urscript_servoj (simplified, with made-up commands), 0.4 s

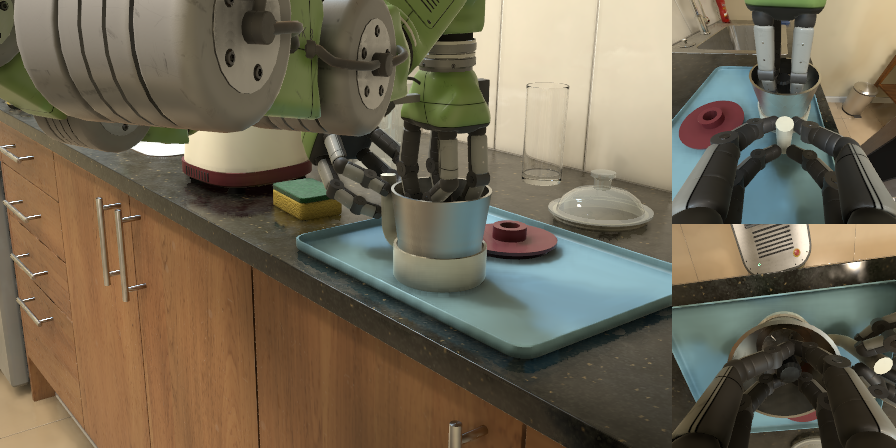R joints -22 -20 86 43 53 -139 -1, 463 -41 80, 0 0 -100, 23 97 0, 0, tips 19 5 141, 18 10 148, -18 6 148, -18 -1 143. L joints 9 -5 48 55 115 -141 52, 477 54 73, -13 -85 -50, -99 15 0, 8, tips 18 13 146, 18 -12 146, -18 -10 145, -18 11 146. Torso joints 785. Base. Camera -192 -585 333, 65 70 -30, 73 -68 -1
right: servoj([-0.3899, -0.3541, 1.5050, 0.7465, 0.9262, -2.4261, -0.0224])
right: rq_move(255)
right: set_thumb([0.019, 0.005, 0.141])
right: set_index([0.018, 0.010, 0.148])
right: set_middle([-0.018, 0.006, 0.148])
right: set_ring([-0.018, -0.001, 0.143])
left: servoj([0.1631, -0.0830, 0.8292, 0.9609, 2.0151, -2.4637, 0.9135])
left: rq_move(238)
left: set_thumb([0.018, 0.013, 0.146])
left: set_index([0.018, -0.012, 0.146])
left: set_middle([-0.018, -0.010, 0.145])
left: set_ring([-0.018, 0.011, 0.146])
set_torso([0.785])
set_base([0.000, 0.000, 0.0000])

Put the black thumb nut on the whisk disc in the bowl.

right: servoj([-0.3895, -0.3529, 1.5107, 0.7359, 0.9264, -2.4242, 0.9234])
right: set_thumb([0.018, 0.036, 0.112])
right: set_index([0.018, -0.047, 0.086])
right: set_middle([-0.018, -0.049, 0.084])
right: set_ring([-0.018, 0.046, 0.091])
left: servoj([0.1645, -0.0823, 0.8285, 0.9593, 2.0181, -2.4638, 0.9123])
left: rq_move(255)
left: set_thumb([0.018, 0.009, 0.145])
left: set_index([0.018, -0.004, 0.142])
left: set_middle([-0.018, -0.005, 0.143])
left: set_ring([-0.018, 0.005, 0.143])
set_base([0.000, 0.000, 0.0001])
